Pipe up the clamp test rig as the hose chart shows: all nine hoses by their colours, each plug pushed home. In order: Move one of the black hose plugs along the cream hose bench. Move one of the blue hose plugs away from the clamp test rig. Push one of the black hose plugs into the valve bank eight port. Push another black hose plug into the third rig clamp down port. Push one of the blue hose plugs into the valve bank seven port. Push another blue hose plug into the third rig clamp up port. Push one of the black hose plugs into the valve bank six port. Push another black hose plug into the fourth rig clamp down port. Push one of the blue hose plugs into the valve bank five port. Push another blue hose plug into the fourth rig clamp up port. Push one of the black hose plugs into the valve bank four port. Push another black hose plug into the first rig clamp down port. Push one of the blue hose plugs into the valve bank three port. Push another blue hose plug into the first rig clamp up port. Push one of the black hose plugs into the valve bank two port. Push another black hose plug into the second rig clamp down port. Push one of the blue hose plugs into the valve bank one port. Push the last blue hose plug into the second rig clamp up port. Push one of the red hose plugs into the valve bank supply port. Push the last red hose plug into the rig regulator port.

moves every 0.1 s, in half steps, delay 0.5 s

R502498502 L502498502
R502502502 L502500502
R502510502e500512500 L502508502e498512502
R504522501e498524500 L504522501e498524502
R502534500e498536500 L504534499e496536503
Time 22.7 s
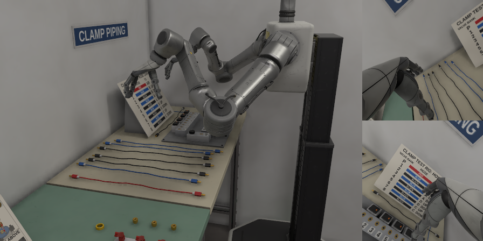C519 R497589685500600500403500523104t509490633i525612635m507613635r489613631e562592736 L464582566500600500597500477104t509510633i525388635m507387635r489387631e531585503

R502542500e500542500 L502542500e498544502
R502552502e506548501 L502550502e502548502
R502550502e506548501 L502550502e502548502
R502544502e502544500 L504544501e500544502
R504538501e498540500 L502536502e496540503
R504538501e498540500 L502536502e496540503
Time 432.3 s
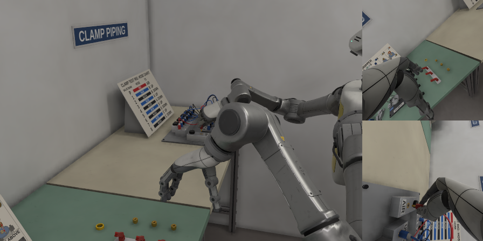C519 R523633620461570560415497447000t517540634i518562635m507549568r489546560e638623636 L506606417500600500589500455104t509510633i525388635m507387635r489387631e577612359

R502514502t504535483
R502512502t504535483
R504512499t504535483
R504508499t504535483
R502506502t504535483
Rt504535483
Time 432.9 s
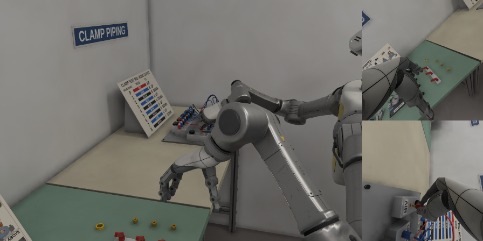C519 R523636620461570560415496448000t517540634i518562635m507549568r489546560e639625635 L506606417500600500589500455104t509510633i525388635m507387635r489387631e577612359

Rt504535483
Rt504535483
Rt504535483
Rt504535483
R502504502t504535483
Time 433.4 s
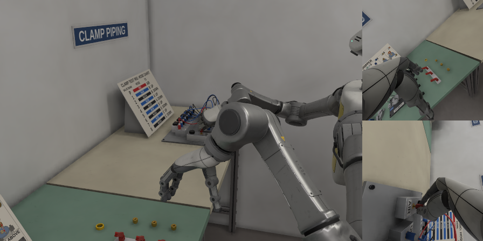C519 R523638620460570560415496448000t517540634i518562635m507549568r489546560e640626635 L506606417500600500589500455104t509510633i525388635m507387635r489387631e577612359

R502508502t504535483
R502516502t504535483
R503520504t504535483
R503522504t504535483
R501524504t504535483e504504499
R501522504t504535483
Rt504535483
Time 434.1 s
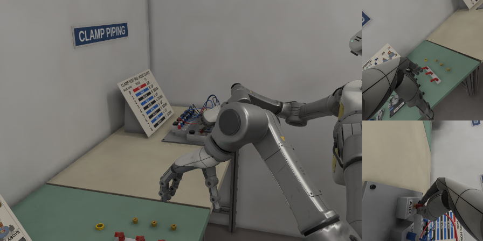C519 R523639620460570560415496448000t517540634i518562635m507549568r489546560e640627635 L506606417500600500589500455104t509510633i525388635m507387635r489387631e577612359

Rt504535483
Rt504535483
R501514504t504535483
R503506504t504535483
R503500504t504535483
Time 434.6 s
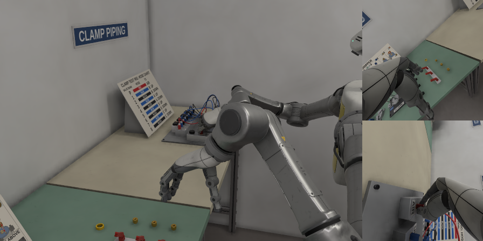C519 R523640620460569560415496448000t517540634i517562635m507549568r489546560e641627635 L506606417500600500589500455104t509510633i525388635m507387635r489387631e577612359

R502496502t504535483
R502494502t504535483
Rt505535482
Rt504535482
Rt504535482
Rt504535483
R502498502t502519493i503482493
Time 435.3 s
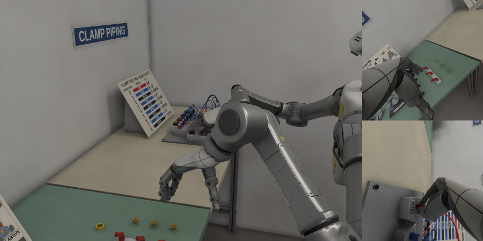C519 R523640620461570560415496448000t517540634i518562635m507549568r489546560e640627635 L506606417500600500589500455104t509510633i525388635m507387635r489387631e577612359

R502500502t500499500i500499500
R502502502i500501500
hold
Rt500500499
Rt500499500i500500499
Rt499495500i499504500m500500501r500500501
R505494495i499504500m500500502r500499502
R517476481t499493500i499507500m500499505r500498505
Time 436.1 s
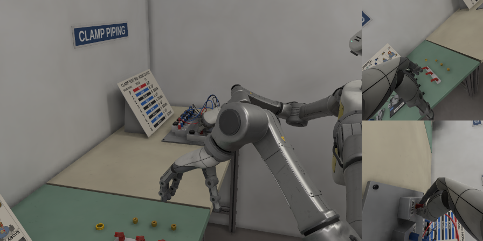C519 R523640620460570560415496448002t516538634i518564636m507549568r489546560e640627635 L506606417500600500589500455104t509510633i525388635m507387635r489387631e577612359

R525454467t499492500i500508500r500498507
R529434458t498491500i499510500m499499507r500499506e485474509
R532420462t498490500i499511500m499500505r500499505e480462512
R534410476502500500500t498489500i499511500m500500506r500500503e482454515
R542410495t498489500i500511500m500499503r500500502e498450521
R561422522504502501500t498489500i500511500m500500503
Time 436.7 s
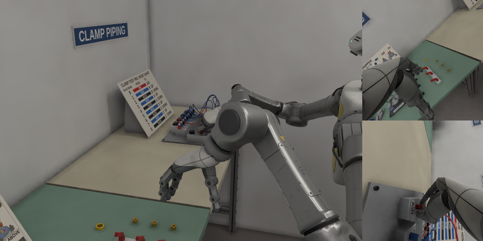C519 R525637618460570560415496448012t515531634i517571635m507548571r489544564e640626635 L506606417500600500589500455104t509510633i525388635m507387635r489387631e577612359

R578440541509502503500t498489500i500511500r500500501
R588456552509500503500t498489500i500511500
R589464554509500503500t498489500i500511500
R589468556511500502500t498489500i500510500e611460517
R587470554511502502500t498489499i500510499e614454511
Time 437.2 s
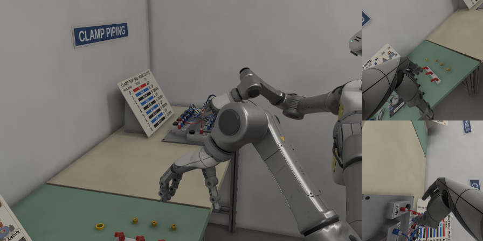C519 R533618611460569560415496448033t513517634i516586635m507547579r489544570e638617639 L506607417500600500589500455104t509510633i525388635m507387635r489387631e577612359

R580472551509502503500t499491499i501508499
R571474545506500501500
R555480535506500501500
R539484524
R523492514
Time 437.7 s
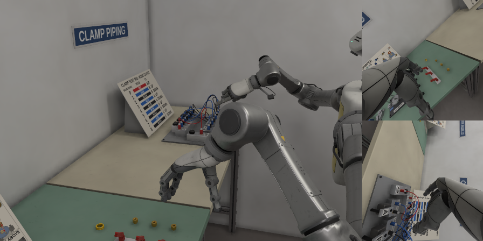C519 R557605625458562566415498447063t510497634i516606635m507547580r489544571e668605646 L506606417500600500589500455104t509510633i525388635m507387635r489387631e577612359

R511496506502502500500
hold
hold
hold
hold
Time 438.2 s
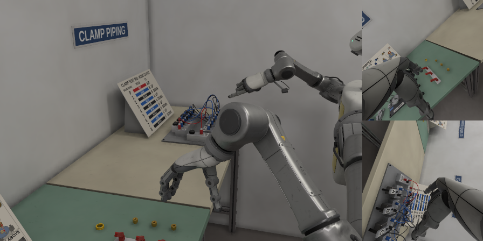C519 R571599634457558569415499447074t509490633i517613634m507547580r489544571e686599644 L506606417500600500589500455104t509510633i525388635m507387635r489387631e577612359

hold
hold
hold
hold
hold
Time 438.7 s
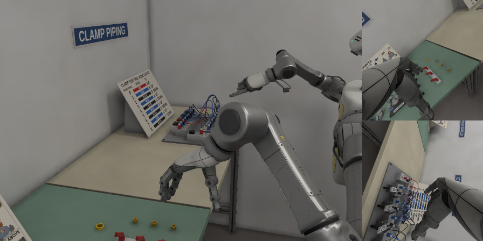C519 R571599634457558570415500448074t509490633i517613634m507547580r489544571e686599644 L506606417500600500589500455104t509510633i525388635m507387635r489387631e577612359

hold
hold
hold
hold
hold
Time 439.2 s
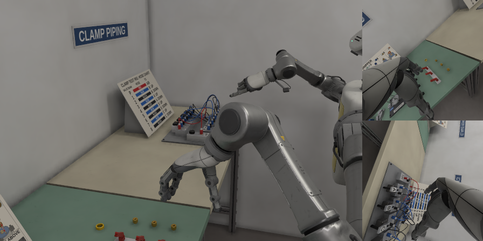C519 R571599634458558570415500448074t509490633i517613634m507547580r489544571e686599644 L506606417500600500589500455104t509510633i525388635m507387635r489387631e577612359

done
